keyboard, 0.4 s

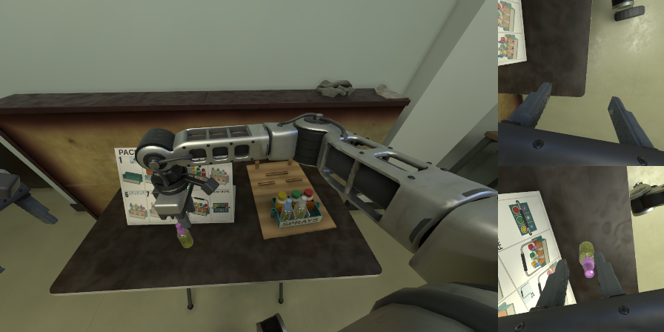R -157 381 238, 1 100 0, 3 0 -100, 34. L -392 286 130, 0 100 0, -12 0 -99, 75. Base. Head -19 41. Camera 527, 0 66 75, 100 0 0

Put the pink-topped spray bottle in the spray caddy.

R> a26 s6
